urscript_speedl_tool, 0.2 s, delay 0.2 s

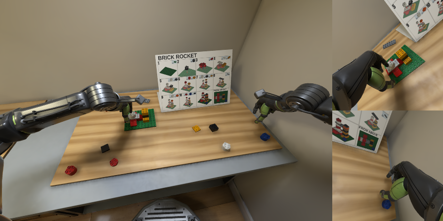R 410 420 372, -1 100 0, 31 0 95, 27, tips 15 17 125, 15 76 125, 7 43 74, -10 40 66, -21 40 59. L -167 418 373, 0 100 0, 2 0 -100, 28, tips 15 -17 124, 15 -77 125, 6 -43 74, -10 -40 66, -21 -39 59. Base. Head -2 46. Camera 525, 0 72 70, 100 0 0

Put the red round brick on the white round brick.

speedl(in_tool([0.000, 0.000, 0.000, 0.00, 0.00, 0.00]), a=5) # right
rq_move(181) # right
set_thumb([0.000, 0.000, 0.000]) # right
set_index([0.000, 0.000, 0.000]) # right
set_middle([0.000, 0.000, 0.000]) # right
set_ring([0.000, 0.000, 0.000]) # right
set_little([0.000, 0.000, 0.000]) # right
speedl(in_tool([-0.143, 0.184, 0.012, 0.03, 0.03, 0.42]), a=5) # left
rq_move(180) # left
set_thumb([0.000, 0.000, 0.000]) # left
set_index([0.000, 0.000, 0.000]) # left
set_middle([0.000, 0.000, 0.000]) # left
set_ring([0.000, 0.000, 0.000]) # left
set_little([0.000, 0.000, 0.000]) # left
set_base([0.000, 0.000, 0.00])
set_head([0.00, 0.00])
